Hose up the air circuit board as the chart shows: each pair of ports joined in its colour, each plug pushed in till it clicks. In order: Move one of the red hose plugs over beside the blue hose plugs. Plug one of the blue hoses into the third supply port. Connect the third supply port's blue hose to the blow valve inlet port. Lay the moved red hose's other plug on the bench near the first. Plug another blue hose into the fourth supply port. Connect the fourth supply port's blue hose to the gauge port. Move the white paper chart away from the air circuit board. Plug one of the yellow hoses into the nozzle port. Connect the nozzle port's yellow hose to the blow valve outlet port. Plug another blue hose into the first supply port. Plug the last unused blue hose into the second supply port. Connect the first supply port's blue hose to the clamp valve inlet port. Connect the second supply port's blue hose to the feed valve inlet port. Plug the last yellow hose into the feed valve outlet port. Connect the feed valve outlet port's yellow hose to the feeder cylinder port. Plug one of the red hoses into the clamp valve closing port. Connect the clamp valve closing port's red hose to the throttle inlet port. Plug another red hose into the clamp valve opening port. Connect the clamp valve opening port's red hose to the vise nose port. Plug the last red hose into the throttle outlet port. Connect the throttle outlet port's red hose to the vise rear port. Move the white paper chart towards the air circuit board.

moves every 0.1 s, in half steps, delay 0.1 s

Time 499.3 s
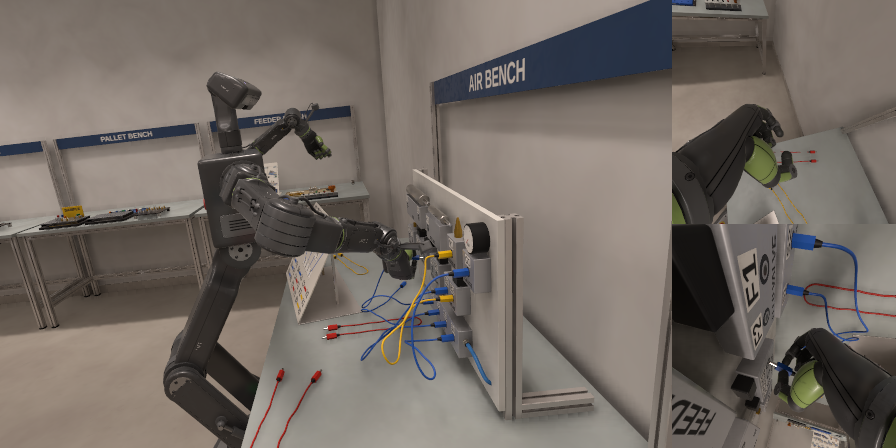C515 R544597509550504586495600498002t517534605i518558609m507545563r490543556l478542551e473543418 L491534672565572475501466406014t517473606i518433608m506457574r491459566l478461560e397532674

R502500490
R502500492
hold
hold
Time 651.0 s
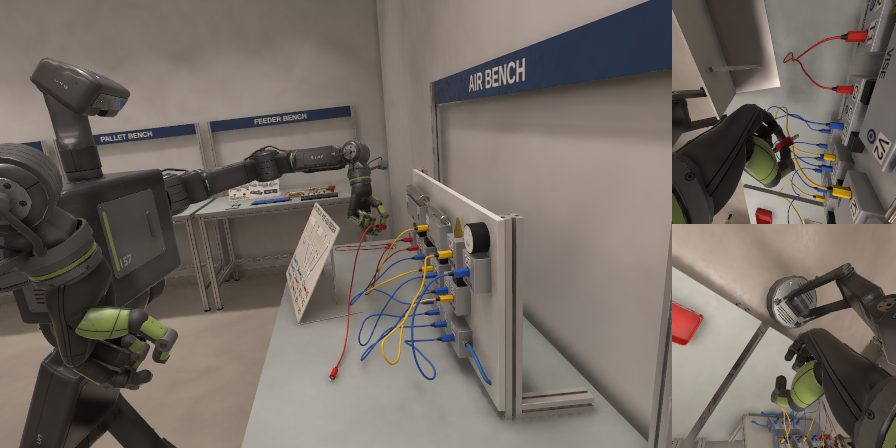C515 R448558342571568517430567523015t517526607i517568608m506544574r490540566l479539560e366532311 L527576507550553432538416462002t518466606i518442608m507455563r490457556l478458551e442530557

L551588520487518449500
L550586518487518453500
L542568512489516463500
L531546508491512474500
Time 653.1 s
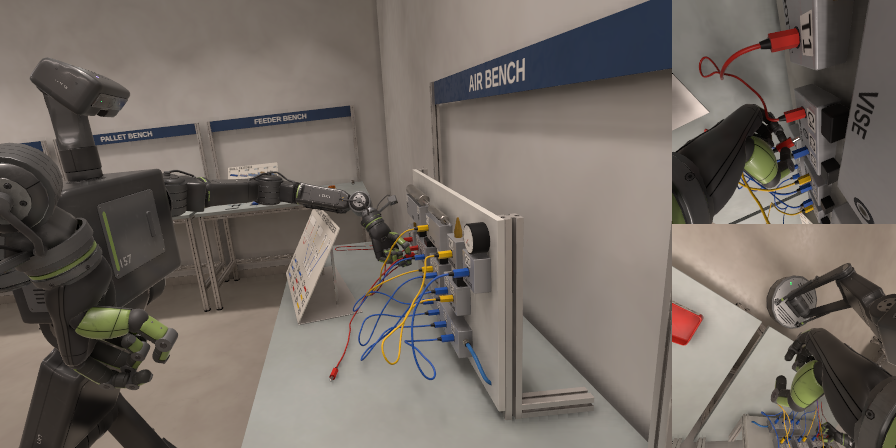C515 R448558342571568517430567523015t517526607i517568608m506544574r490540566l479539560e367532311 L543596511553522418495404471003t517467607i519443609m507455565r490458558l479459553e442546555

L508498500t500496498i500506497l500500501
L506498501
L506498501t501495497i501507496m500500499r500499499l500499499
L506498501t501494497i502508496m500500498r500499498
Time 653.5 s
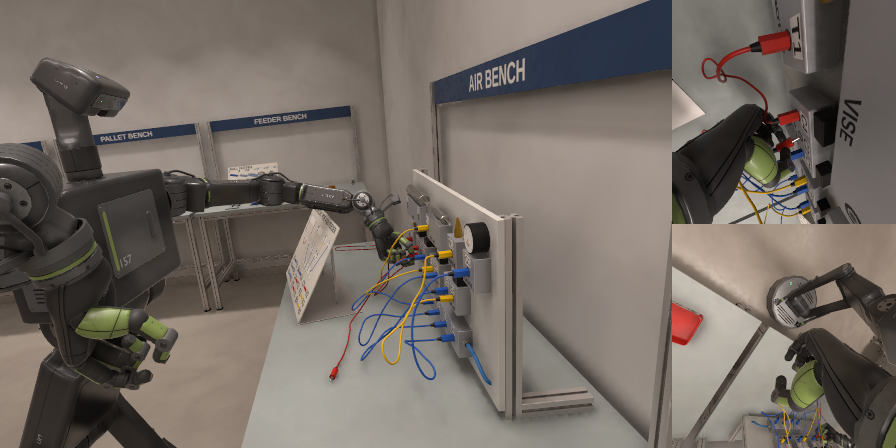C515 R448558342571568517430567523015t517526607i517568608m506544574r490540566l479539560e367532311 L545596512553522418495404471002t517467607i518443609m507455565r490458558l478459553e444547554

L506496501t501493497l500499498
L504496501t501492496i501509496
Lm500500499
L502494502r500499499
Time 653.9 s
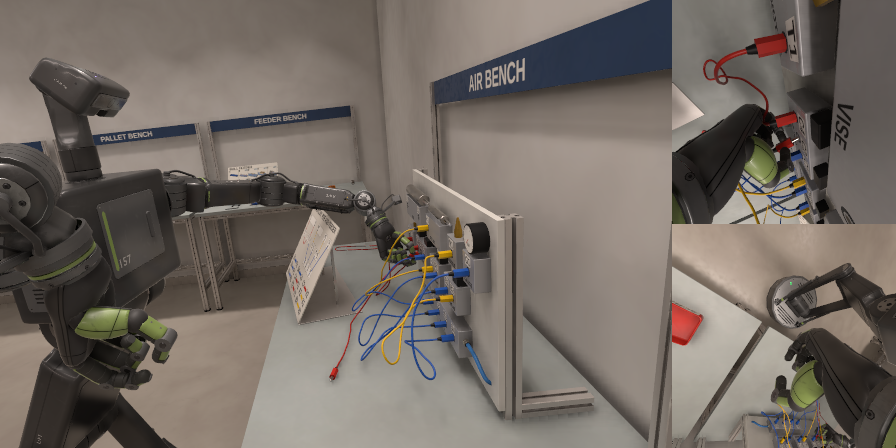C515 R448558341571568517430567523015t517526607i517568608m506544574r490540566l479539560e367532311 L546596512553523418496404471002t517467607i518444608m507455563r490457557l478458551e444547553

L501494506
L500492508
L502492511
L502492511
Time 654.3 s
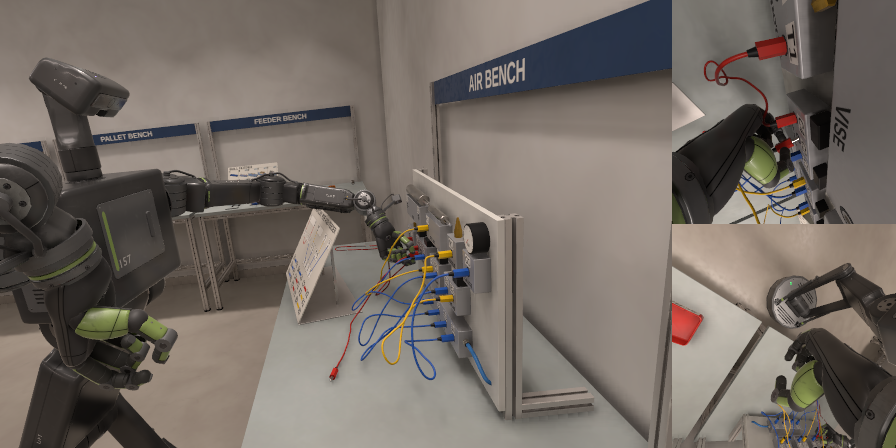C515 R448558341571568517430567523015t517526607i517568608m506544574r490540566l479539560e367532311 L546596513553523418496404471002t517466607i518443609m507455563r490457556l478458551e444547553

L502492511
hold
hold
hold
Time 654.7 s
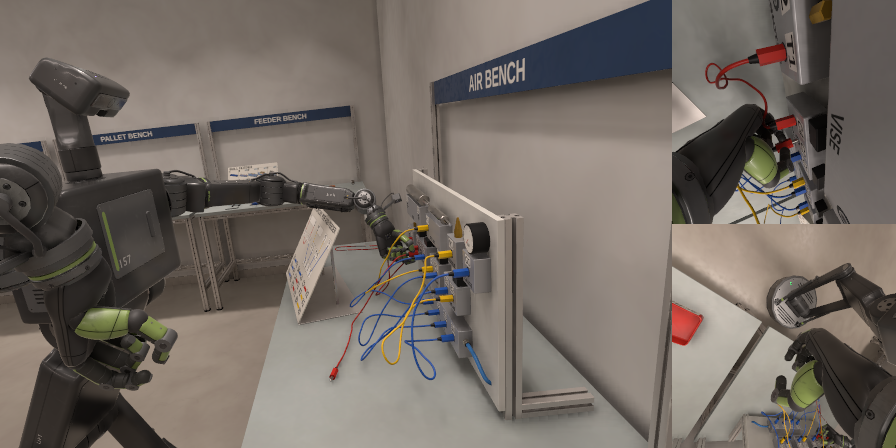C515 R448558341571568517430567523015t517526607i517568608m506544574r490540566l479539560e367532311 L546595514553523418496404471002t517466607i518443609m507455563r490457556l478458551e444547553

L503494507t502487493i503514492m500500501r500501501
L502492509t504480487i505520486l501501501
L507492507t504477485i505522484
L511492506r499500500
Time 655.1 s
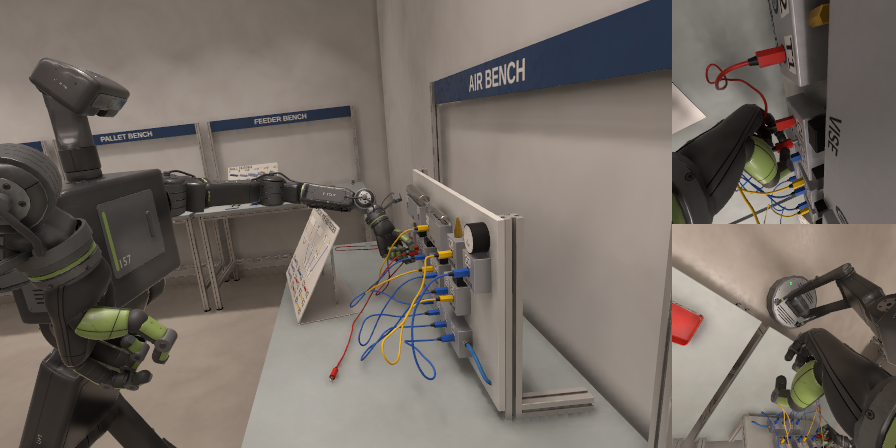C515 R448558341571568517430567523015t517526607i517568608m506544574r490540566l479539560e367532311 L546595514553523418496404471002t517466607i518444608m507455564r490457557l478459552e444547553

L515492507m500500499r499499499l500499499
L515492507t504477485
L517492505
L517492505
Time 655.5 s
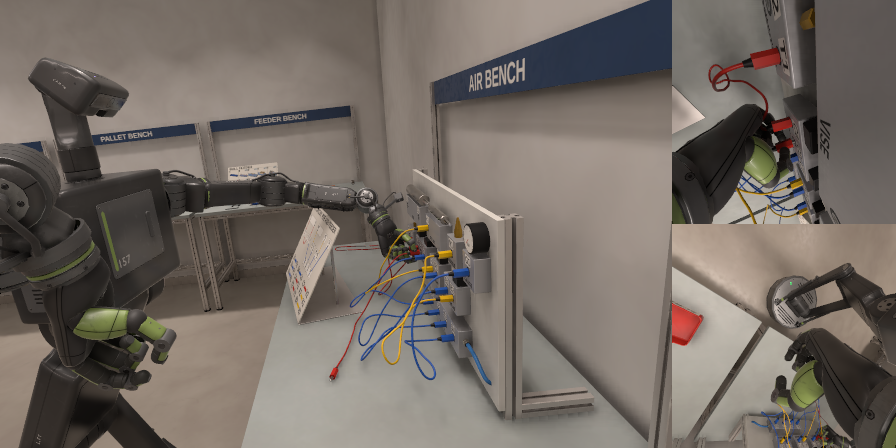C515 R448558341571568517430567523015t517526607i517568608m506544574r490540566l479539560e367532311 L547595514552523418496404471001t516466607i518443609m507455563r489457556l478458551e446547551

L515492505
hold
hold
L506494503
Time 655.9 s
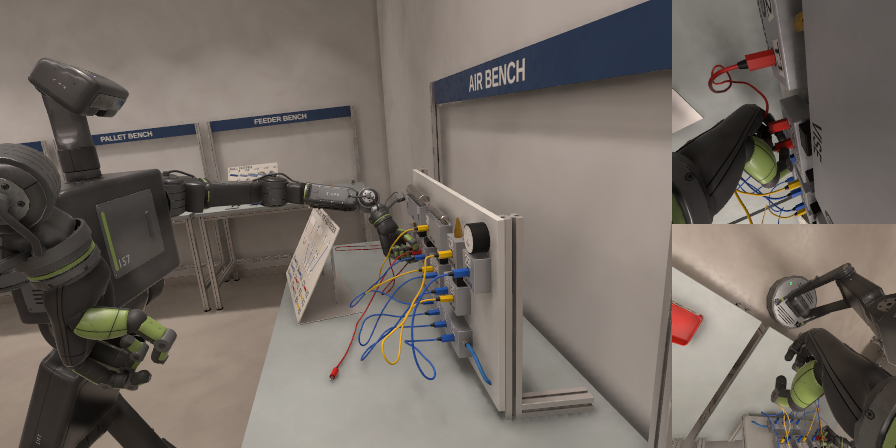C515 R448558341571568517430567523015t517526607i517568608m506544574r490540566l479539560e367532311 L548595514553523418496404471001t516466607i518443609m507455563r489457556l478458551e446547550

L500496500t504483490i504516488m500500502r500501502l500501501
L488498498t502495497i501503496m500502507r500501503l501502505e487490514
L475500493t501504501i499493499m499500508r500502508l501503506
L467500494500502500500t500505500i499491500r500502507l501502506
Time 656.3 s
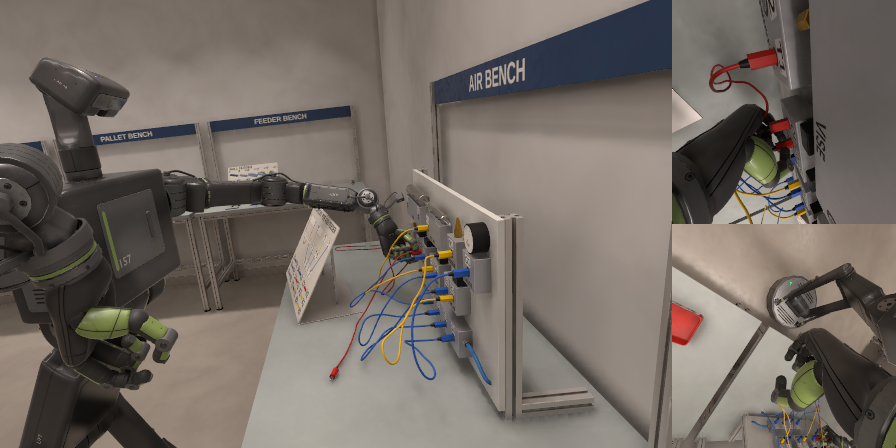C515 R448558342571568517430567523015t517526607i517568608m506544574r490540566l479539560e367532311 L548595514553522418495404471001t518466607i518443608m507457567r490458559l478460554e444546553

L464500495t499506500i499491500m500500505
L478496500i499495500r500501503
Lt500501500i500499500m500501503l500500502
L500498500t500499500i500501500
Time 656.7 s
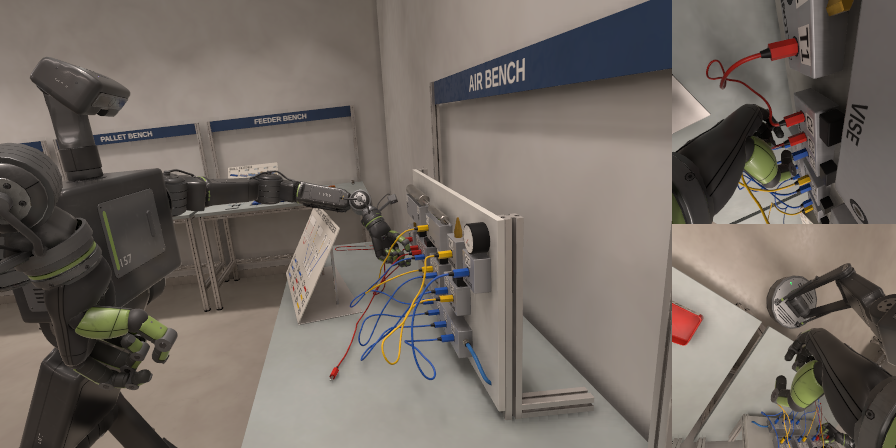C515 R448558342571568517430567523015t517526607i517568608m506544574r490540566l479539560e366532311 L542595513553522418495404471012t517472607i517434608m506457573r490460565l479461558e441545556

hold
L498498500t500495500i500505500
hold
Li501505500
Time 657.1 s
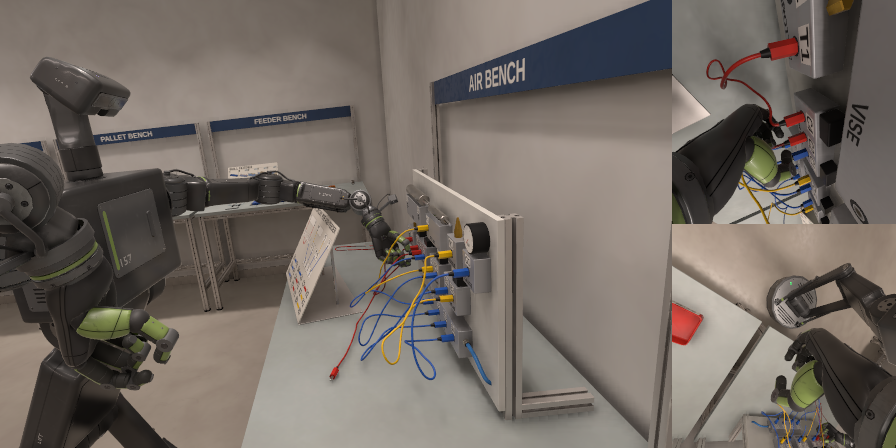C515 R448558342571568517430567523015t517526607i517568608m506544574r490540566l479539560e366532311 L543596513553522418495404471008t517469607i518436608m506457574r490460566l478461560e441545556

Li501505500
Lt500499500i501505500
Lt500498500
Lt500497500i500502500
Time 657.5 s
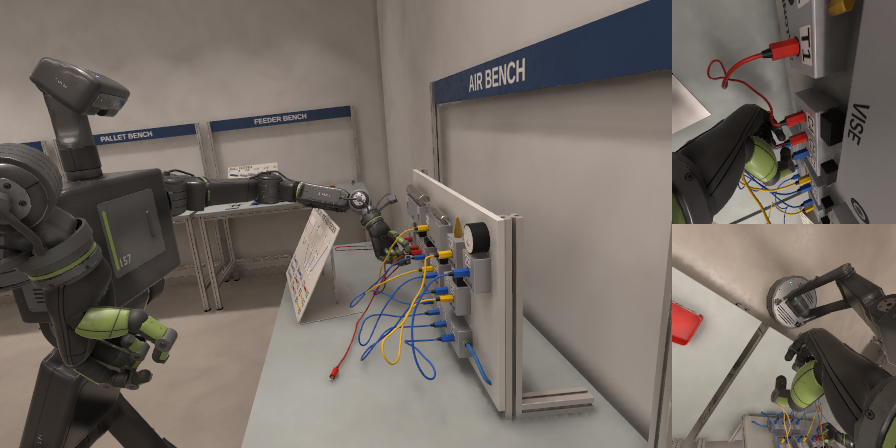C515 R448558342571568517430567523015t517526607i517568608m506544574r490540566l479539560e366532311 L543596513553522418495404471002t517467607i519442608m506457574r490460566l478461560e441545556

Lt500497500
Lt500498498i500504498m500499499l501500499
Lt500498500i499500500m500499500l501500500
Lt501497498i501504498m500500499r500500499l500500499
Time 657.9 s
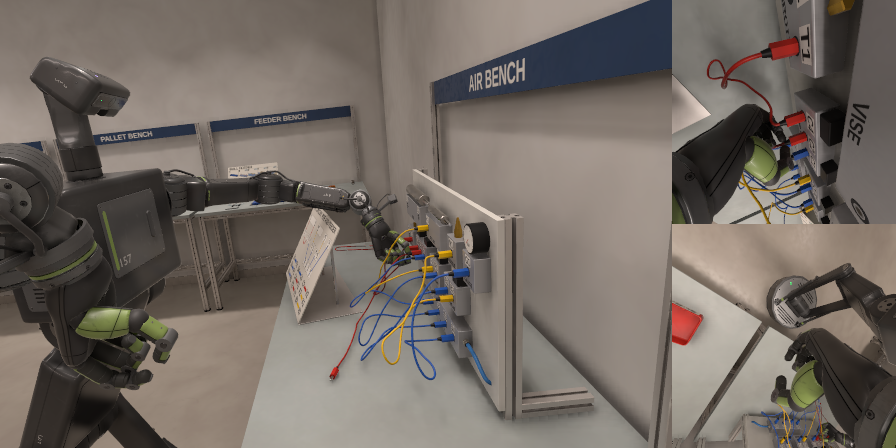C515 R448558342571568517430567523015t517526607i517568608m506544574r490540566l479539560e366532311 L543596513553522418495404471000t517463606i519445607m506456573r490460566l479461559e441545556

L504498501t500499501i500499501m500500501r501500500l500500501
L512498500
L516498501i499498501r500500501
L516498499
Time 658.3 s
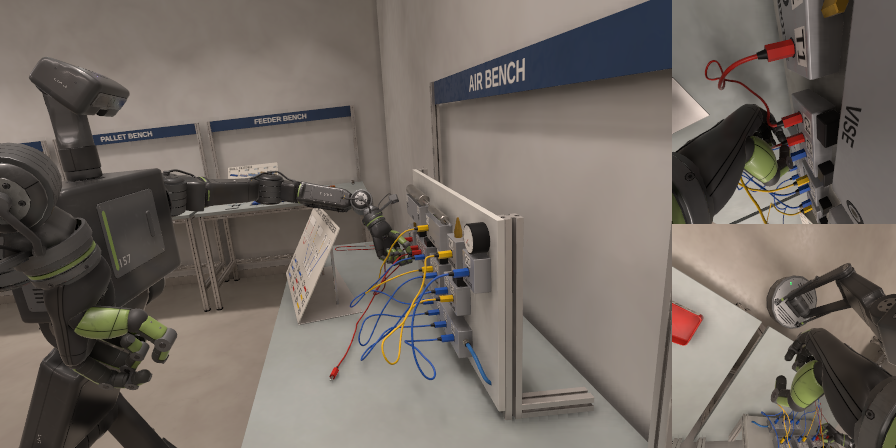C515 R448558342571568517430567523015t517526607i517568608m506544574r490540566l479539560e367532311 L544596513553522418495404471000t516463607i519443608m506457574r491460566l479461560e443546554

L516498499l500500499
L516498499t503499500
Lt505499500i500501499
L508498500t506498500
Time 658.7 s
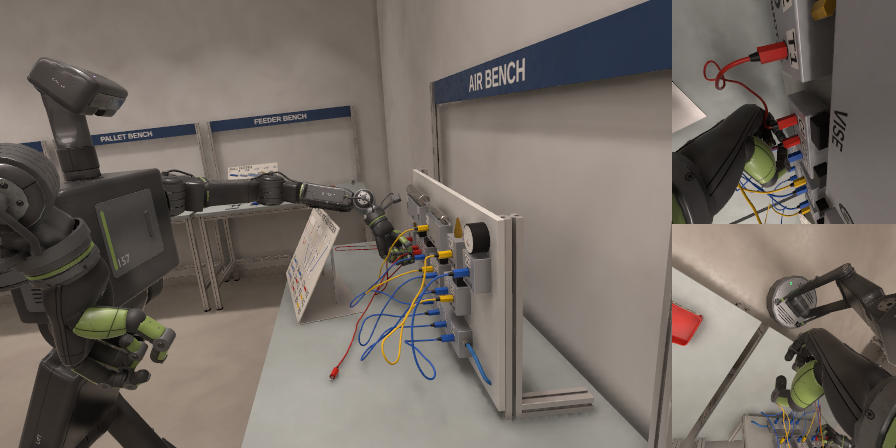C515 R447558341571568517430568523015t517526607i517568608m506544574r490540566l479539560e367532311 L545595513553522418495404471000t513464606i518442609m506456574r490460566l479461559e444546553

L496500499t505498499i500503498r500500499
L486500499t505496498i501505497m500500498r500499498l500499498
L486500499i501506497m500500497r500500497l501500497
Lt502495498m500500497r500500497l501500497
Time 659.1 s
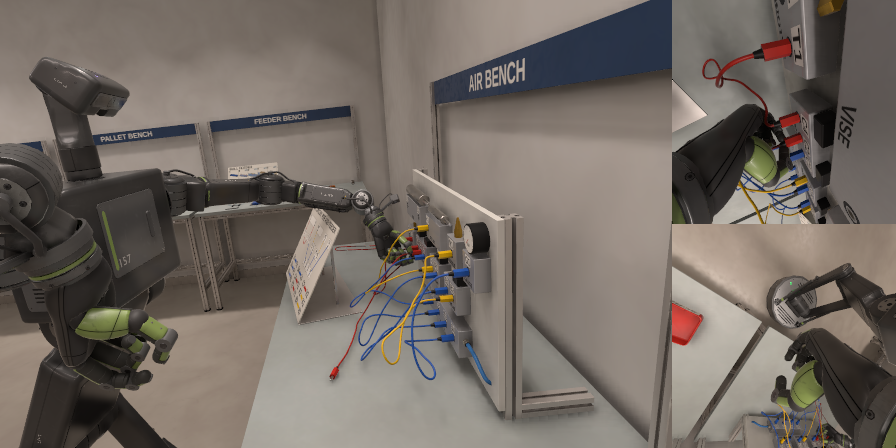C515 R448558341571568517430567523015t517526607i517568608m506544574r490540566l479539560e367532311 L544596513553522418495404471000t517464606i519444607m506456573r490460564l479461558e442546555

L494496501m500500497r500500497l501499498
Lt500496499m500500497r500500497l501499498
Lt500497499i500502500m500500497r500500497l500500498
Lm500500497r500500497l500500498
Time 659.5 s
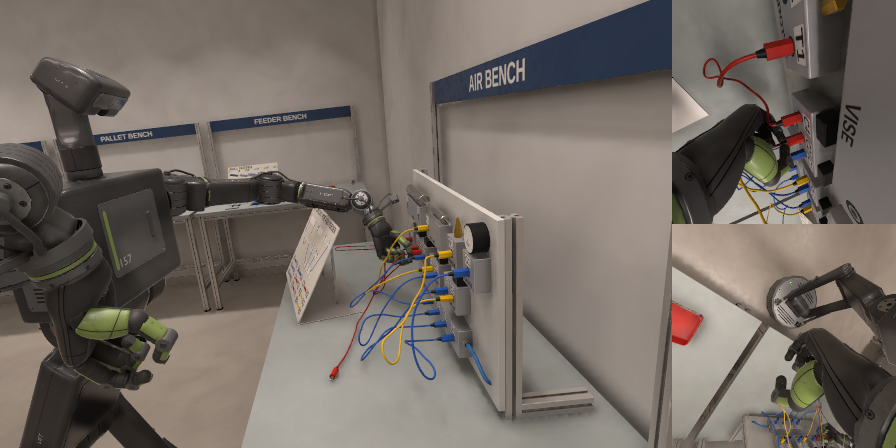C515 R448558341571568517430567523015t517526607i517568608m506544574r490540566l479539560e366532311 L544596513553522418495404471000t518463606i519445607m506456569r490460561l479460555e442546555

Lt500498499m500500497r500499498
L491490506504504501500t500499499i500500499m500500499
L479476516512508502500t499504500i499495500m500500502r500500502l500500502
L470450517524516505500t499509501i498489500r500500504l501502503
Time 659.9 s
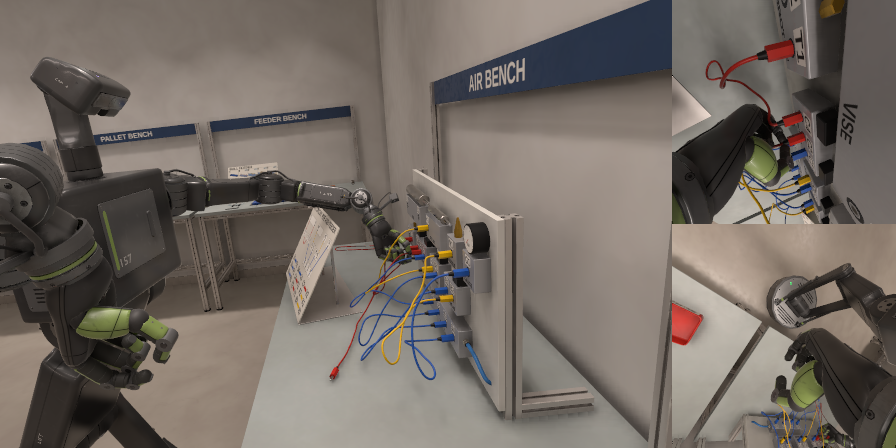C515 R448558342571568517430567523015t517526607i517568608m506544574r490540566l479539560e366532311 L542594514550526417495406467000t518463606i518443608m506456567r490459560l479460554e441544557

L466418506537524507500t499512501i498488500m500502505l500501505
L463404491545530509500t500509501i499491500r500500502
L461402480548532507500t500505500m500500505r500500502l500500503
L456408473546536505500r500500502e508440489
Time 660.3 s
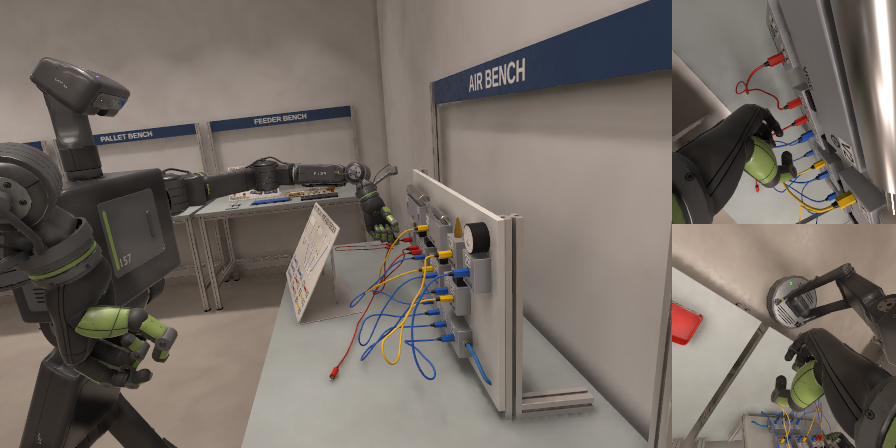C515 R448558342571568517430567523015t517526607i517568608m506544574r490540566l479539560e366532311 L533577514532553421491419442015t517475607i517431608m506458572r490460563l479461559e441532557

L451416470544540502500r500500502
L443428467541542500500r500500502
L437438466537546497500
L431452464531548496500
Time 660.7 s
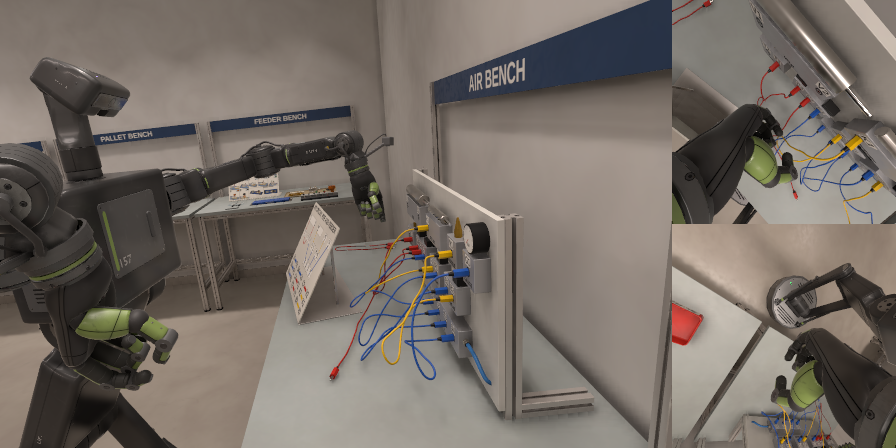C515 R448558341571568517430567523015t517526607i517568608m506544574r490540566l479539560e366532311 L521562507511575435470440426016t517475607i517431608m506457574r490460566l479461560e441523557

L428468464526552493500
L424486463522554492500
L422500463518554491500
L420516460514554490500
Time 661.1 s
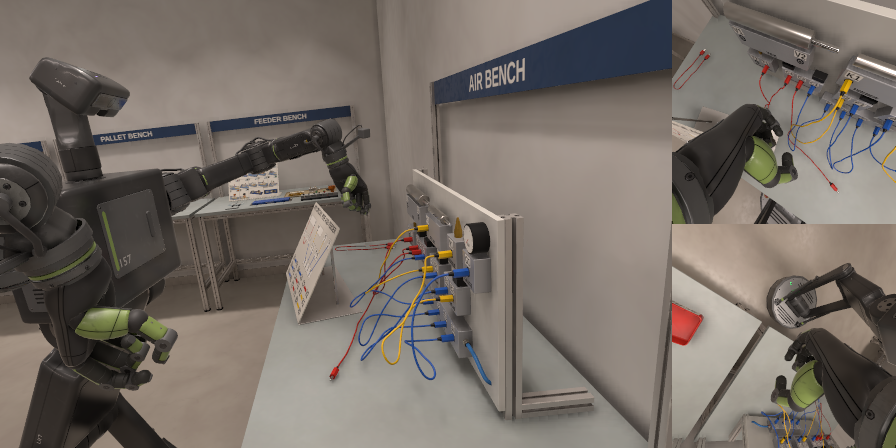C515 R448558341571568517430567523015t517526607i517568608m506544574r490540566l479539560e366532311 L506559501495585447443454432016t517475607i517431608m506457574r490460566l479461560e438521559

L422532459510554492500
L427550455508556491500
L432562452506556491500
L440572450502554490500e493520507
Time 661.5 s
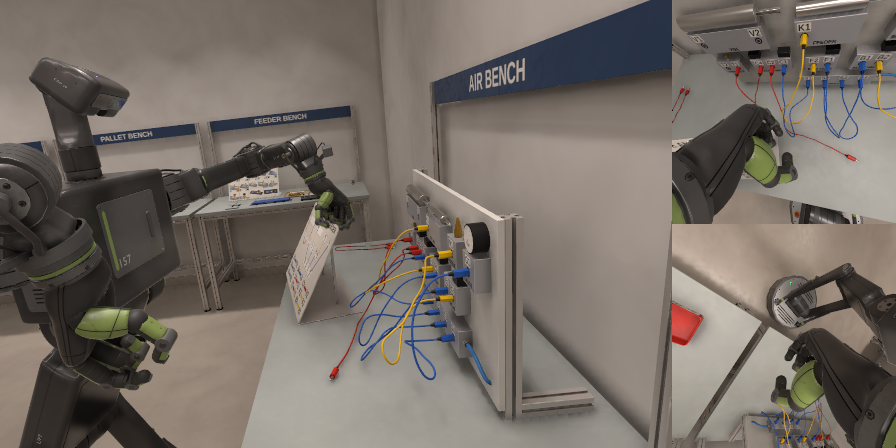C515 R448558341571568517430567523015t517526607i517568608m506544574r490540566l479539560e367532311 L488570491481590461414466461016t517475607i517431608m506457574r490460566l479461560e433526563

L449580446500554490500e499518504
L460586445498550487500
L470590443496546487500
L481590441496544487500
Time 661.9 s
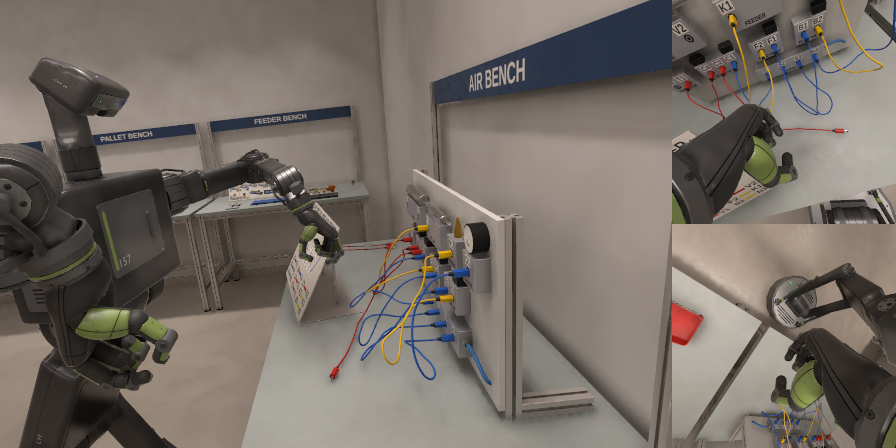C515 R448558341571568517430567523015t517526607i517568608m506544574r490540566l479539560e367532311 L480589479476592470403474496016t517475607i517431608m506457574r490460566l479461560e435531562

L491590441495544485500
L499592441493540482500
L507592440493538482500
L516590440492538480500e541544455
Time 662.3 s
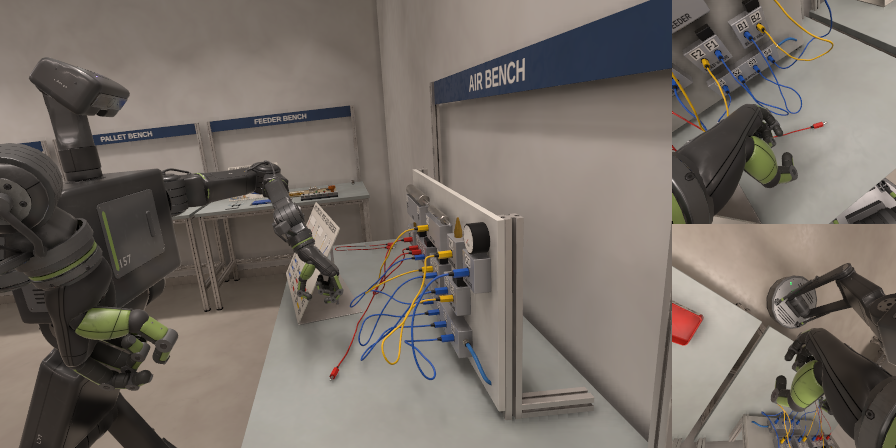C515 R448558341571568517430567523015t517526607i517568608m506544574r490540566l479539560e367532311 L480609466478594474405485528016t517475607i517431608m506457574r490460566l479461560e443540556

L523588441490536478500
L524582448490532480500
L524570460489526482500
L519552473490518486500
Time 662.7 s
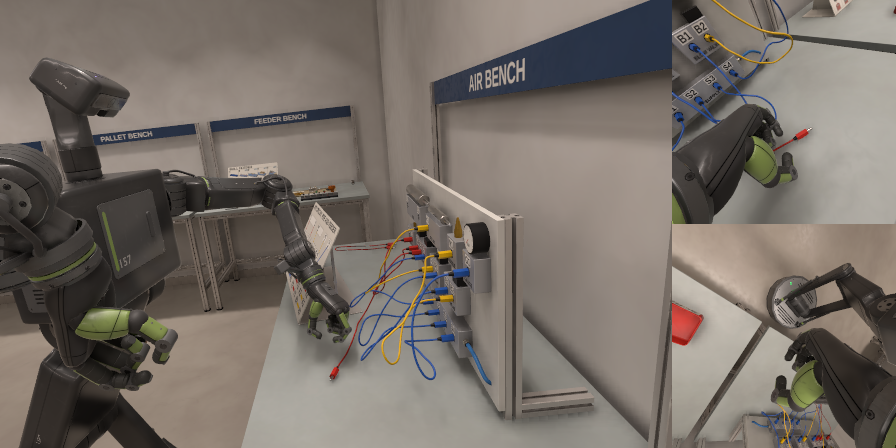C515 R448558341571568517430567523015t517526607i517568608m506544574r490540566l479539560e367532311 L485626454485595473414501551016t517475607i517431608m506457574r490460566l479461560e449550547

L513536486494512491500
L507522495497508493500
L504510501499504496500
hold
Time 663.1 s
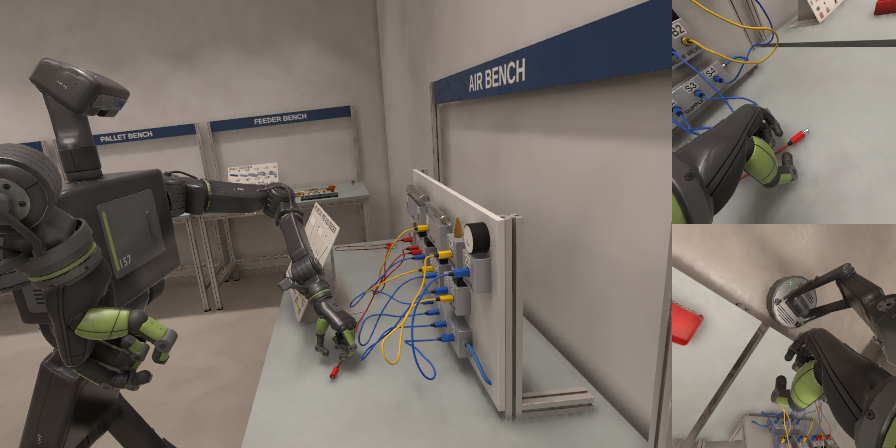C515 R448558341571568517430567523015t517526607i517568608m506544574r490540566l479539560e367532311 L486632452487595471418506557016t517475607i517431608m506457574r490460566l479461560e450554544

L500500500
hold
L500498502
hold
hold
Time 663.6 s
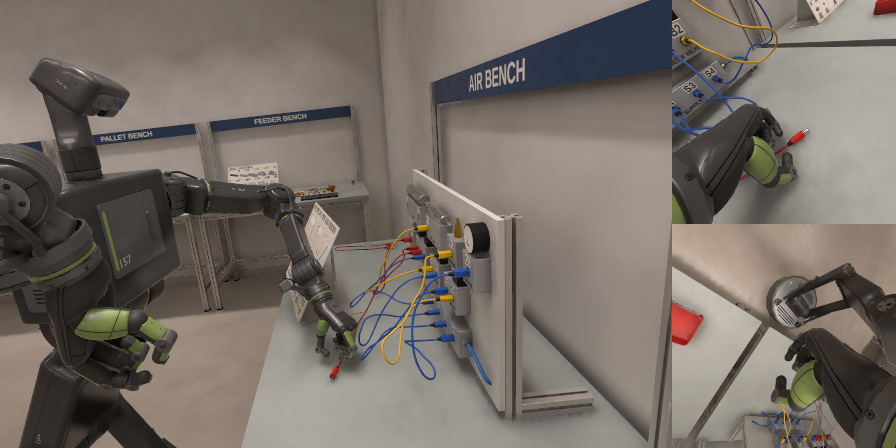C515 R448558341571568517430567523015t517526607i517568608m506544574r490540566l479539560e367532311 L487632452488595471418507557016t517475607i517431608m506457574r490460566l479461560e450554544

hold
hold
hold
L499498504
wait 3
L501510482500500502500
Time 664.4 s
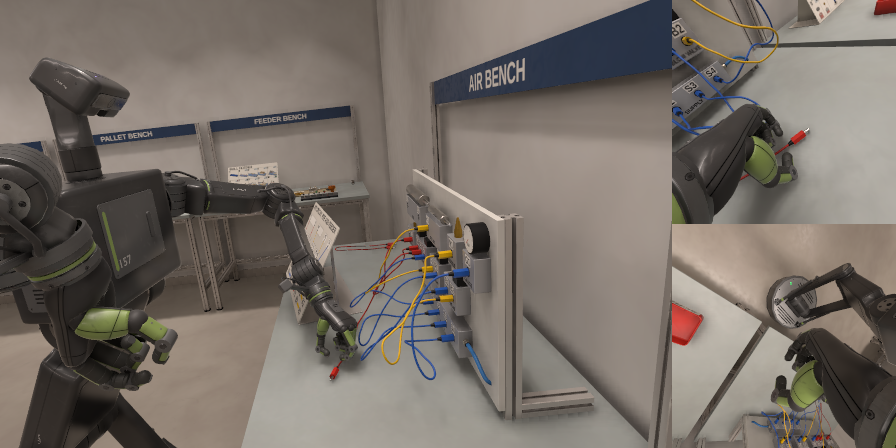C515 R448558341571568517430567523015t517526607i517568608m506544574r490540566l479539560e367532311 L487632452488595471418507557016t517475607i517431608m506457574r490460566l479461560e450554544

L504524466501500504500
L500528465503500505500
L496524479504498503500
L494518491502498502500
